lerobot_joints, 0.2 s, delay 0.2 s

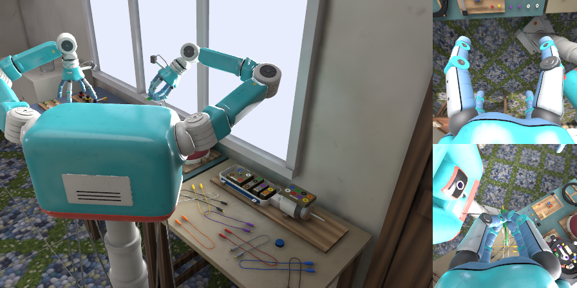R joints 94 68 -61 120 138 -61 99, 312 -73 524, -20 68 -71, 82 -27 -50, 2, tips 0 -3 121, 5 0 124, 0 13 121, -13 0 121. L joints 84 66 -50 108 -73 109 -26, 406 259 469, 1 0 -100, 0 -100 0, 126, tips 0 73 123, 73 0 123, 0 -73 123, -73 0 123. Torso joints 564. Base. Camera -930 -368 1046, 86 4 -50, 5 -100 2
{"right_j1.pos": 93.6, "right_j2.pos": 68.0, "right_j3.pos": -60.6, "right_j4.pos": 119.6, "right_j5.pos": 138.5, "right_j6.pos": -61.4, "right_j7.pos": 99.2, "right_grip.pos": 2, "right_thumb_x.pos": 0.0, "right_thumb_y.pos": -2.7, "right_thumb_z.pos": 120.7, "right_index_x.pos": 5.1, "right_index_y.pos": 0.0, "right_index_z.pos": 123.8, "right_middle_x.pos": 0.0, "right_middle_y.pos": 12.9, "right_middle_z.pos": 120.5, "right_ring_x.pos": -13.3, "right_ring_y.pos": 0.0, "right_ring_z.pos": 120.7, "left_j1.pos": 84.2, "left_j2.pos": 66.4, "left_j3.pos": -50.4, "left_j4.pos": 108.5, "left_j5.pos": -73.3, "left_j6.pos": 109.0, "left_j7.pos": -25.7, "left_grip.pos": 100, "left_thumb_x.pos": 0.0, "left_thumb_y.pos": 72.7, "left_thumb_z.pos": 123.1, "left_index_x.pos": 72.8, "left_index_y.pos": 0.0, "left_index_z.pos": 123.1, "left_middle_x.pos": 0.0, "left_middle_y.pos": -72.8, "left_middle_z.pos": 123.1, "left_ring_x.pos": -72.8, "left_ring_y.pos": 0.0, "left_ring_z.pos": 123.1, "t1.pos": 564.3, "forward.pos": 0.0, "left.pos": 0.0, "turn_left.pos": 0.0}

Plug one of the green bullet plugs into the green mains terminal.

{"right_j1.pos": 93.1, "right_j2.pos": 71.1, "right_j3.pos": -59.2, "right_j4.pos": 123.8, "right_j5.pos": 139.5, "right_j6.pos": -60.4, "right_j7.pos": 100.4, "right_grip.pos": 0, "right_thumb_x.pos": 0.0, "right_thumb_y.pos": 17.3, "right_thumb_z.pos": 105.4, "right_index_x.pos": -29.2, "right_index_y.pos": 0.0, "right_index_z.pos": 91.6, "right_middle_x.pos": 0.0, "right_middle_y.pos": -14.2, "right_middle_z.pos": 100.4, "right_ring_x.pos": 13.7, "right_ring_y.pos": 0.0, "right_ring_z.pos": 100.6, "left_j1.pos": 84.1, "left_j2.pos": 66.4, "left_j3.pos": -50.4, "left_j4.pos": 108.4, "left_j5.pos": -73.3, "left_j6.pos": 109.0, "left_j7.pos": -25.7, "left_grip.pos": 100, "left_thumb_x.pos": 0.0, "left_thumb_y.pos": 72.7, "left_thumb_z.pos": 123.1, "left_index_x.pos": 72.8, "left_index_y.pos": 0.0, "left_index_z.pos": 123.1, "left_middle_x.pos": 0.0, "left_middle_y.pos": -72.8, "left_middle_z.pos": 123.1, "left_ring_x.pos": -72.8, "left_ring_y.pos": 0.0, "left_ring_z.pos": 123.1, "t1.pos": 564.3, "forward.pos": 0.0, "left.pos": 0.0, "turn_left.pos": 0.0}
